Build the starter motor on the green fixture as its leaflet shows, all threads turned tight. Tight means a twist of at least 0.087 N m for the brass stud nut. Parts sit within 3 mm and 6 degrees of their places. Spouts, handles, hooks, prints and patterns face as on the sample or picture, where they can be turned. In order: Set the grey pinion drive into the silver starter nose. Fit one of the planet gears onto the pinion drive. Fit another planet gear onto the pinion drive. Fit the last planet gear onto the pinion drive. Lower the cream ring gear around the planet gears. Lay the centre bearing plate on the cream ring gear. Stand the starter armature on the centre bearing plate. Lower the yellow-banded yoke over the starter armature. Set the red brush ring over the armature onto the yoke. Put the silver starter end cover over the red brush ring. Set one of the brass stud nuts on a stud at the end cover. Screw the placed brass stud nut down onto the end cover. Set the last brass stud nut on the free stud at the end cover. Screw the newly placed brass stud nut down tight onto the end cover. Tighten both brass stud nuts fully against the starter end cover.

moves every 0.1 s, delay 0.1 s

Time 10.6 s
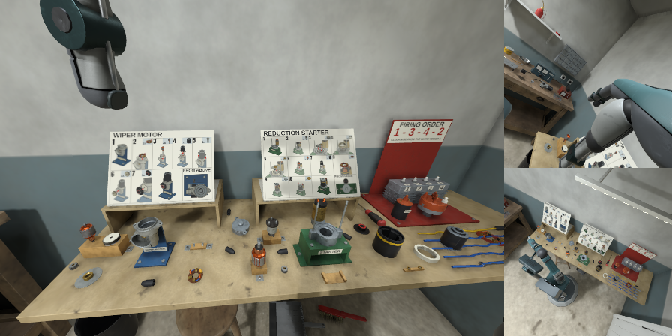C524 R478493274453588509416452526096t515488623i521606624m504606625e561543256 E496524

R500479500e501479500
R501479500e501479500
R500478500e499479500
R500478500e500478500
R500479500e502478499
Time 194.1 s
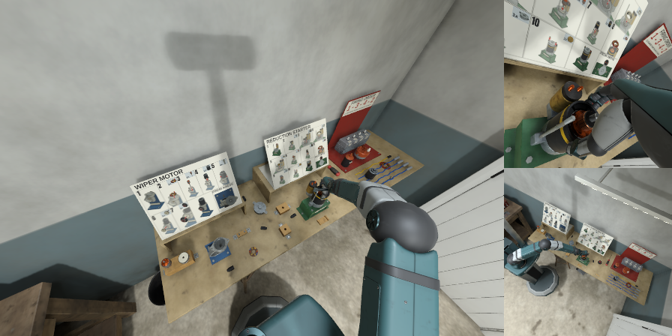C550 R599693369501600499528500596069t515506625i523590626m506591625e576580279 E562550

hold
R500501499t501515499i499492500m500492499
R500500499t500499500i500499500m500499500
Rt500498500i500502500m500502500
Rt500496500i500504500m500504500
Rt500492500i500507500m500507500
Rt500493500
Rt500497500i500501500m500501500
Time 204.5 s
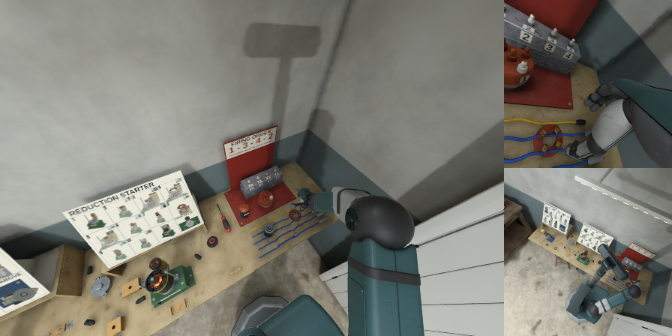C550 R571707358500600500514500599070t515504625i524589625m506589625e564581282 E562550

R500538499
R500531500
R500523500
R500512500
hold
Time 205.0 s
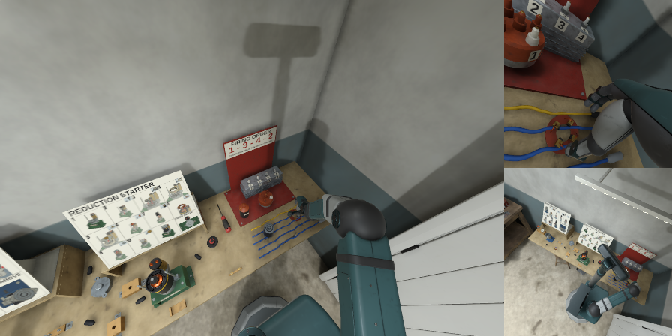C550 R571723358500600500514500599070t515504625i524589625m506589625e565593287 E562550

hold
hold
R501505499
R500512499
R500518499
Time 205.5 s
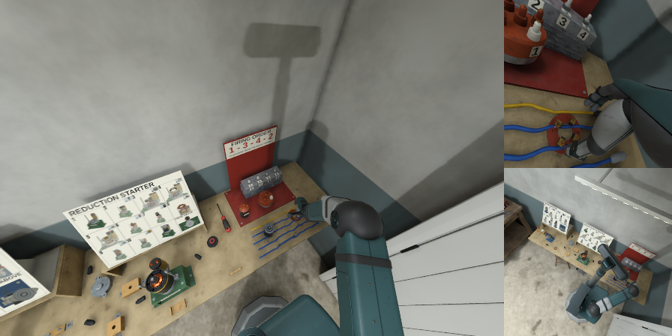C550 R571726358500600500514500599070t515504625i524589625m506589625e565595287 E562550

R500521499
R500521499
R500518499
R500514499
R500511499
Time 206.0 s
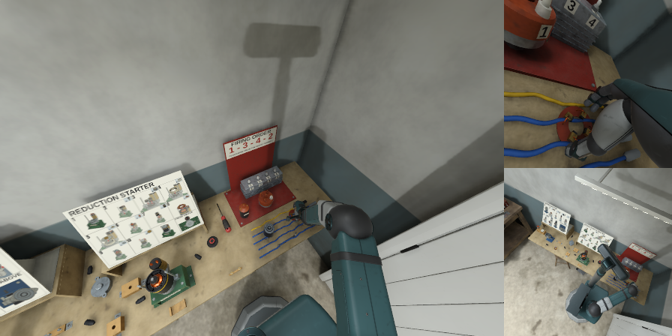C550 R571735357500600500514500599070t515504625i524589625m506589625e565604289 E562550

hold
R500502500
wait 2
Rt500504500i500495500m500495500
hold
Ri500495500m500495500
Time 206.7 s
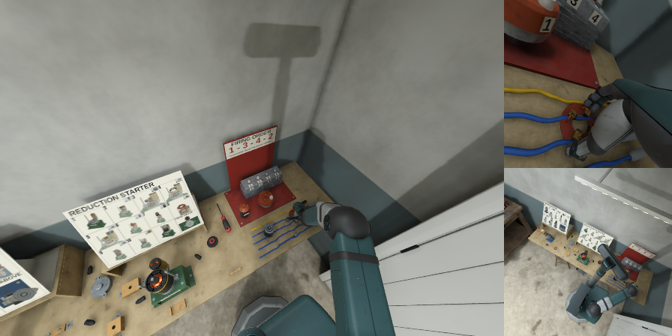C550 R571737357500600500514500599066t515506625i524587625m506587625e565605289 E562550

Rt500503500i500495500m500501500
Rt500503500i500495500
Rt500503500i500495500
Rt500499500i500499500m500499500
Rt500508499i499496499m500495499
Rt501518498i499492499m500490498
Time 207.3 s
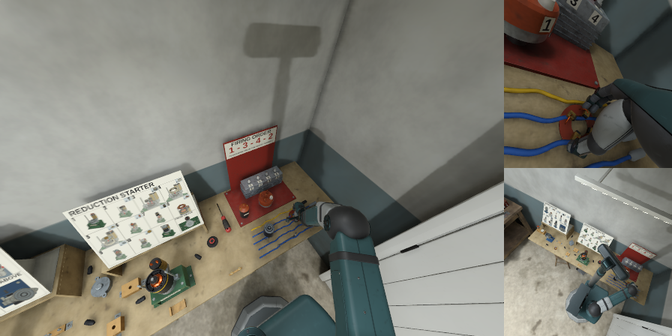C550 R571737357500600500514500599060t515509625i524581626m506586625e565605289 E562550

Rt502524497i499489499m500489498
Rt501520497m500489498
Rt501522496i500491499m500482497
Rt500523496m500481497
Rt500523495m500480496
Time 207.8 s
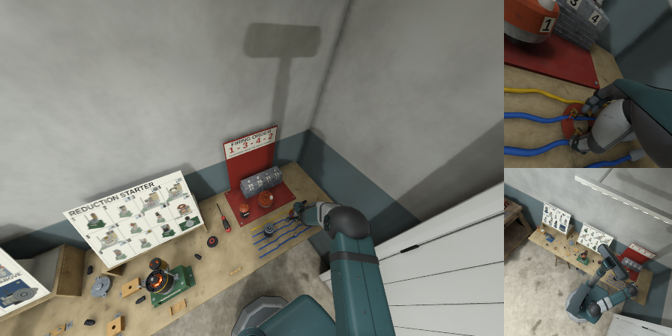C550 R571737357500600500514500599047t516515624i524569624m506585625e565605289 E562550

Rt500524495i499499500
Ri500507500
Ri500507500m500479496
Rt500523495i500506499
Ri499506499
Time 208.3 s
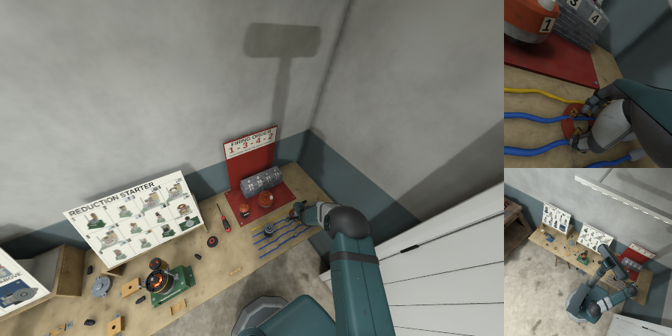C550 R571737357500600500514500599047t516516624i524572624m506585625e565605289 E562550

Ri499507499
Ri500509500
Ri502512501
hold
Ri502500501m500487498
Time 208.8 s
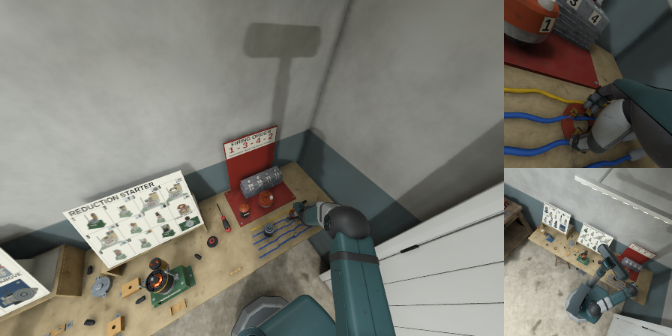C550 R571737357500600500514500599054t516516624i525586624m507585625e565605289 E562550

Ri500496500
hold
Rt500521495m500485498
hold
R500499500
R500494500
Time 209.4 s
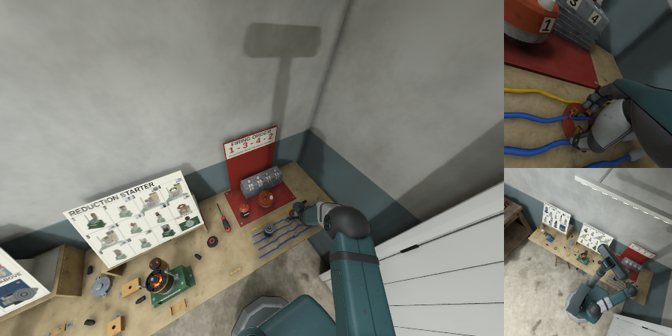C550 R571737357500600500514500599052t516518624i525582624m507588626e565605289 E562550

R500486500
R500477500
R499471500
R499474500
R500481500
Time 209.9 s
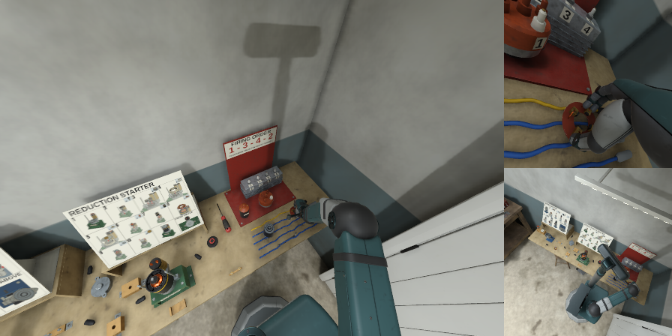C550 R571726357500600500514500599052t516518624i525582624m507588626e565595287 E562550

R500489500
R500496500
hold
hold
R500492500
R500482500500499499500
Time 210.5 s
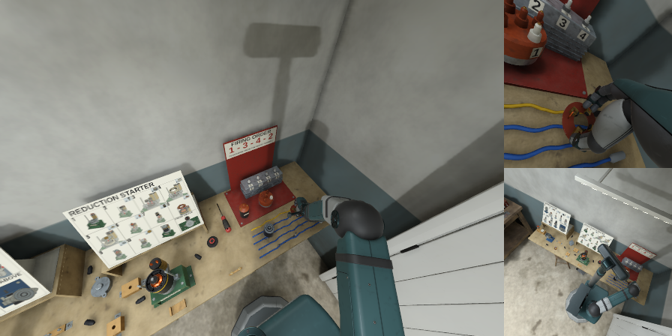C550 R571723357500600500514500599052t516518624i525582624m507588626e565592286 E562550

R500469500
R500461499500499499500
R500453500500498499500
R501449500500498499500
R506448501500499499500
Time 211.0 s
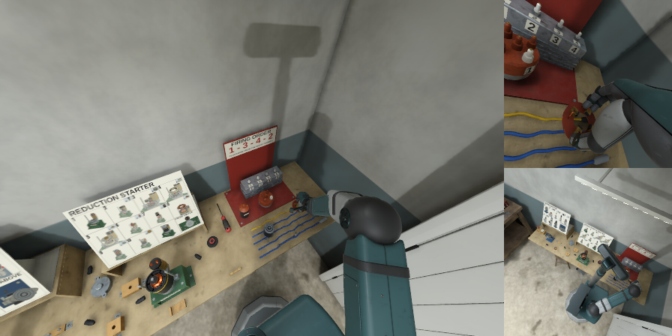C550 R571704357502600501511499599052t516518624i525582624m507588626e564576279 E562550

R512448501500501499500
R520450503500503500500
R526452503500504500500
R528456504500505500500
R526461503500504500500
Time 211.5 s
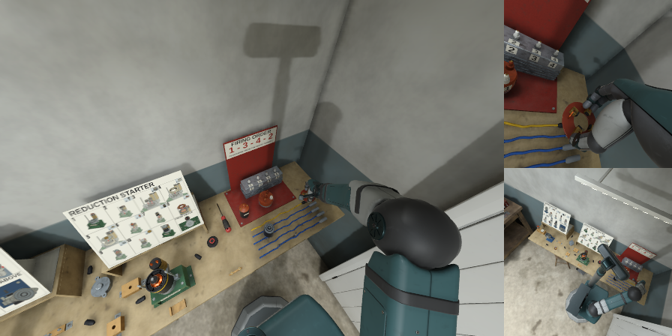C550 R579678359503600501515499599052t516518624i525582624m507588626e566561269 E562550

R520470502500503500500
R514480502500502500500
R508490501
hold
R500499500500500500500
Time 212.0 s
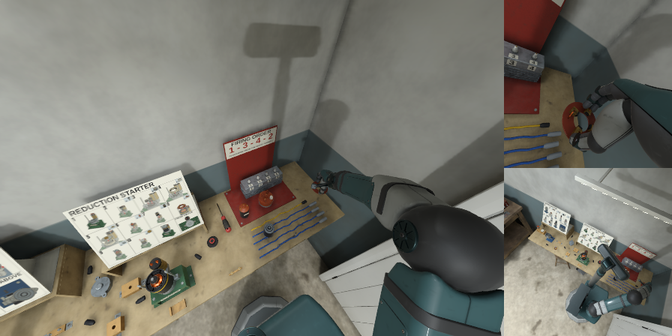C550 R587667360503600501519499598052t516518624i525582624m507588626e568558265 E562550

R500500500
hold
B497500500
B492500500
B485500500
B479500500
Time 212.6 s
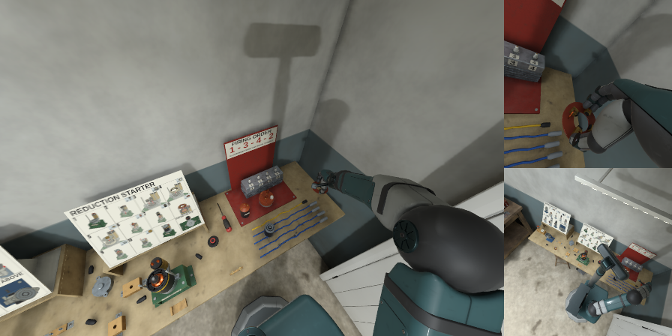C550 R587667360503600501520499598052t516518624i525582624m507588626e567558265 E562550

B472500500
B467500500
B462500500
B456500500
B450500500
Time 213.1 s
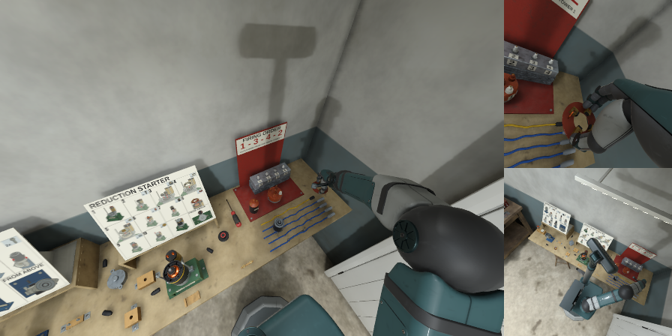C550 R587667360503600501519499598052t516518624i525582624m507588626e567558265 E562550

B446500500
B442500500
B439500499
B434500499
B431500500
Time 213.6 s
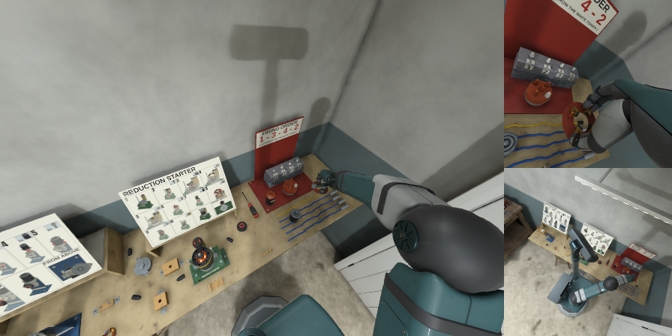C550 R587667360503600501520499598052t516518624i525582624m507588626e567558265 E562550

B428500500
B427500500
B425500500
B423500500
B422500499
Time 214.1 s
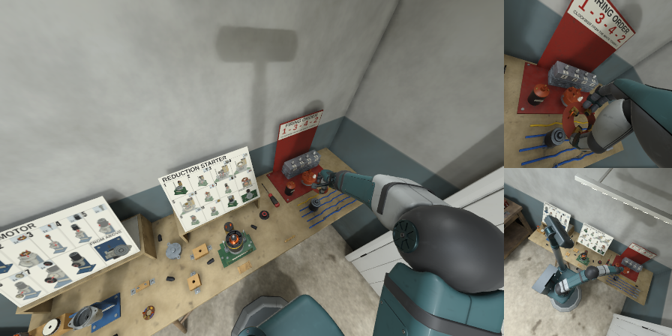C550 R587667360503600501520499598052t516518624i525582624m507588626e567558265 E562550

R499499499 B423500499
B424500500
B425500500
B426500500
B427500500
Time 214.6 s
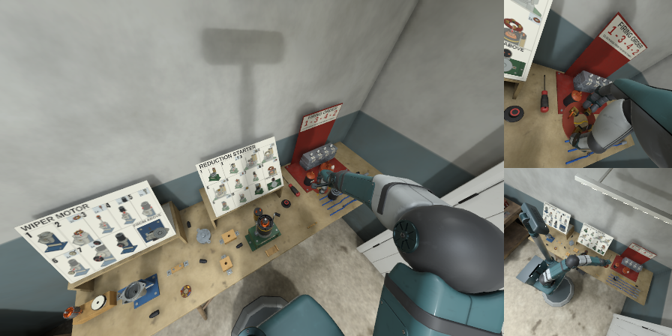C550 R587667360503600501520499598052t516518624i525582624m507588626e568558265 E562550

B429500500
B433500500
B437500499
B440500499
B444500500
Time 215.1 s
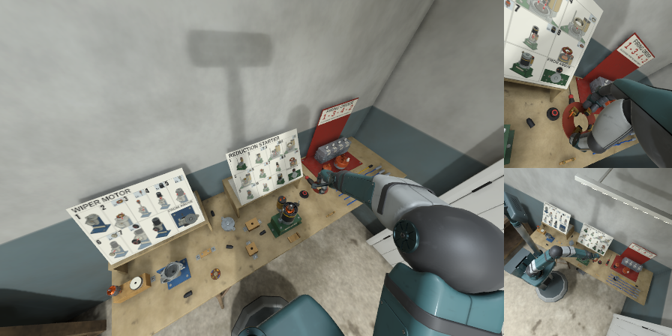C550 R587667360503600501520499598052t516518624i525582624m507588626e568558265 E562550

B448500500
B453500500
B459500500
B465500500
B470500500
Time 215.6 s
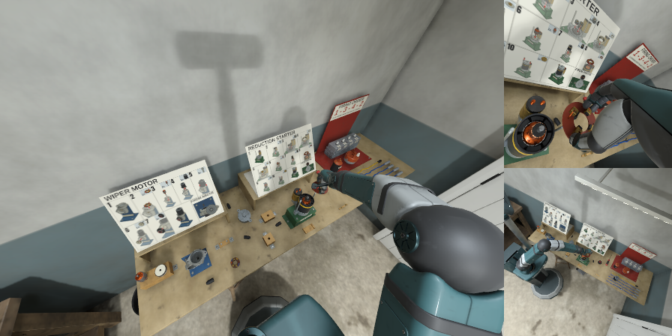C550 R587667360503600501520499598052t516518624i525582624m507588626e568558265 E562550

B476500500
B482500500
B488500500
hold
hold
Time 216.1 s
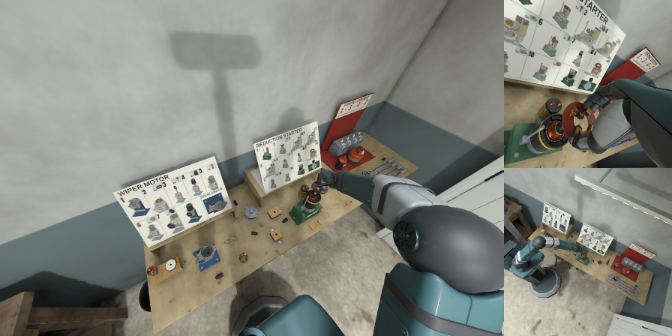C550 R587667360503600501520499598052t516518624i525582624m507588626e568558265 E562550

hold
hold
hold
R499505501
R499512502
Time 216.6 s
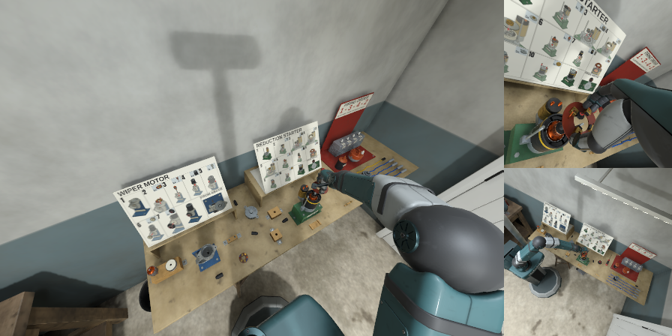C550 R587668360503600501519499598052t516518624i525582624m507588626e568558266 E562550

R499519503
R498522504
R498519503
R499515501
R500508500501500500500
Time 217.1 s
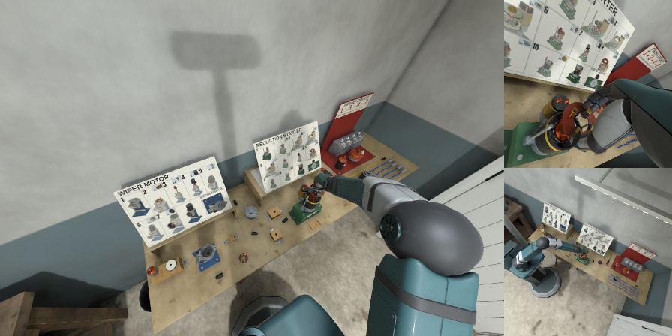C550 R586677361503600501519499598052t516518624i525582624m507588626e569564270 E562550

hold
hold
hold
R499503498
R499506497
R499509498
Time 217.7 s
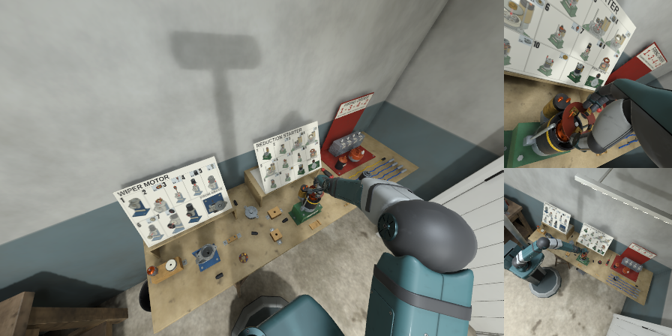C550 R586679361503600501519498598052t516518624i525582624m507588626e569564271 E562550

R500511500
R500513500
R500513500
R500510500
R501508499
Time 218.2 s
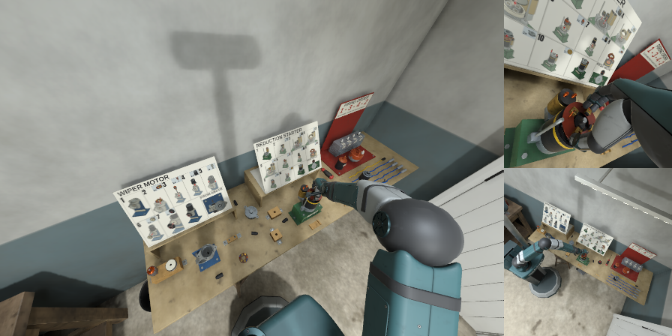C550 R586685361503600501519498598052t516518624i525582624m507588626e569568273 E562550

R501507500
R501506500
R500507500
R500508499500500500500
R500509499
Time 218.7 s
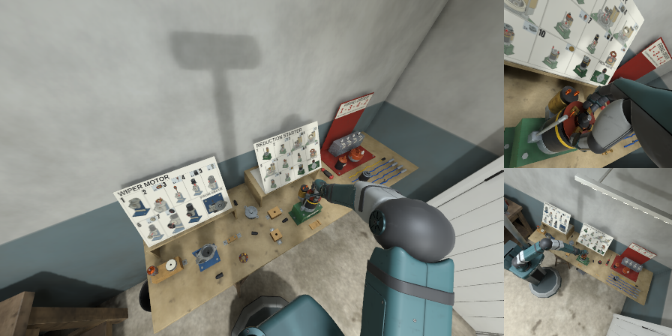C550 R586688361503600502519498598051t516519624i525582624m507588626e570570275 E562550

R500508499
R500506499
R500505499
hold
hold
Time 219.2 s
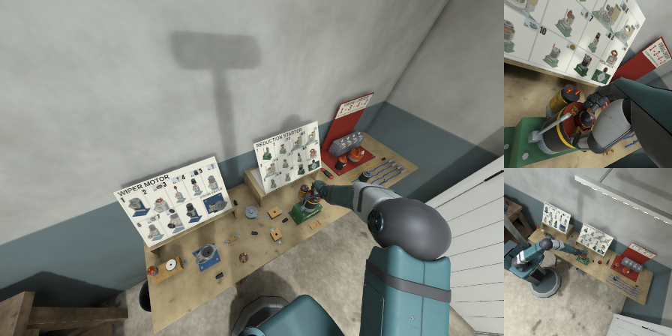C550 R586689362503600502519497598051t516519624i525582624m507588626e570570275 E562550

R499503499t500510498m500491499
R499501499t500500501m500499500
Rt500498500i500502500m500502500
R500500499t500495500i500505500m500504500
R500495499t500487500i500508501m500507500
R500489500t499486500m500507500
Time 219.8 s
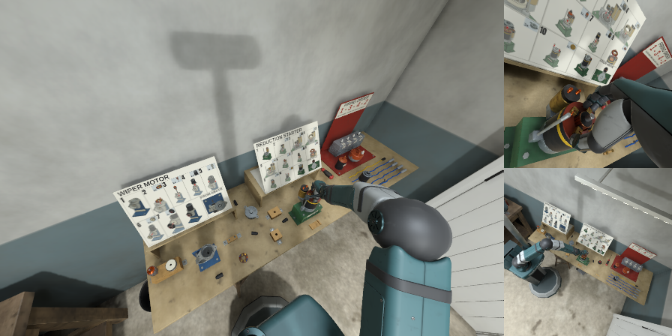C550 R586689361503600502519498598058t516516624i525585624m507592626e570570275 E562550

R500484500t499492500i499502501m499501500
R500481500i499499501m499495500
R500479500t500501500m500491499
R500479500
R500481500i500499500m500497500
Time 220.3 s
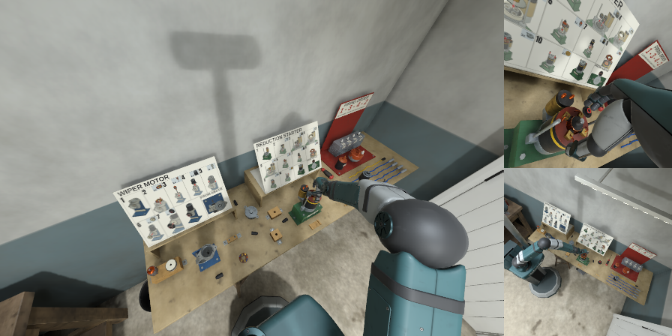C550 R586680361503600502519498598069t515505624i524588626m507590625e569564271 E562550

R500484500
R500491501
hold
R500500500
hold
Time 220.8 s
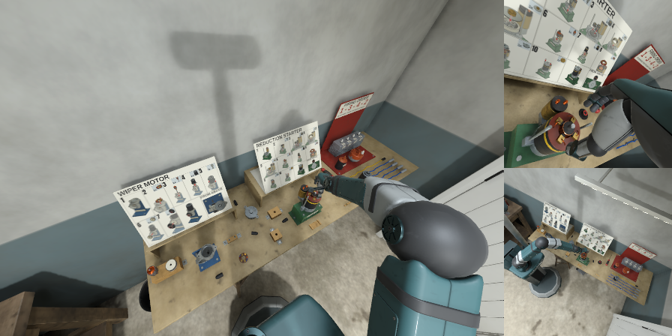C550 R586675361503600502519498598067t515506624i524588625m506588625e568562269 E562550

hold
Rt500498500i499503500m500494499
Rt500493501i497509501m499478490
Rt500486500i494511500m499463472
Rt500485499i494513498m500464460
Rt500490498i495509498m503479462
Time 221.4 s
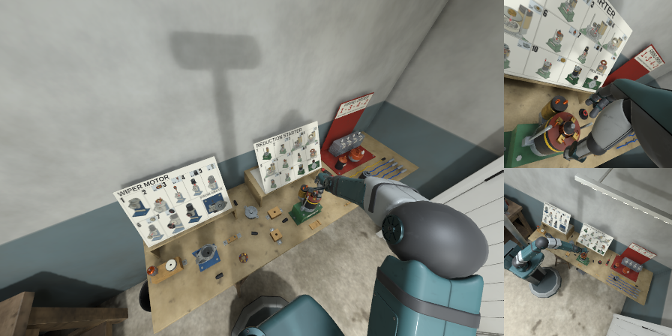C550 R586675361503600502519498598067t515495625i519598626m503556606e568562269 E562550

hold
Rm500499491
Rm500500497
hold
R499499500500499499500t500515501i499489501
R496500501500497498500t500516501i499487501
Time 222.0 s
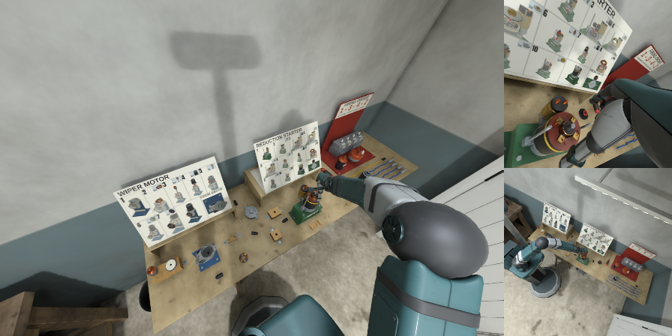C550 R586675361503600502519498598070t515489623i516604625m507544575e568562269 E562550

R493500502499493496500t500513500i500487500
R489501503499490494500t500511500i500490500
R486501504499487492500t500514500i500489500
R483502504499485491500t500514500i500488500
R481502504500484490500t500511500i500489500
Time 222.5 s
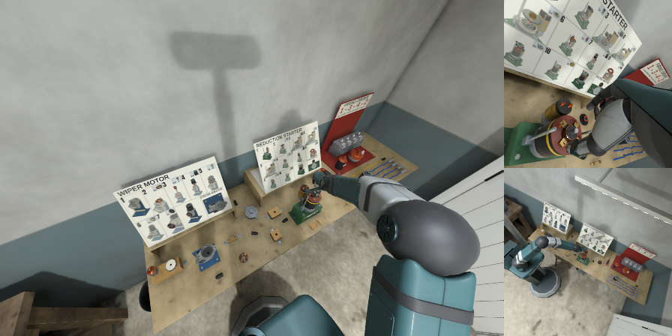C550 R581675363513599502502498600035t515513624i515582626m507544575e565562270 E562550

R481502504501483489500t500501500i500496500
R481502504501483489500t500504499i500494499m500500498
R481502503502484489500t500501500i500496500m500500499
R481502503502484489500t500503500i500496500
R481502503503484489500t500500501i500501500
